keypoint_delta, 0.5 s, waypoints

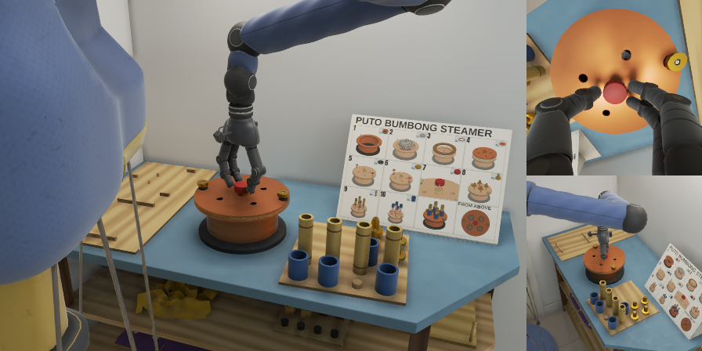R -53 551 1213, 0 100 -1, -68 1 74, 43, tips 0 -33 176, 15 32 178, -15 32 178. Base. Camera 696, 0 40 92, 100 0 0

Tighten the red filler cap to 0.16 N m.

R501499501524500555475500446t500500500i500501500m500501500 B500500500
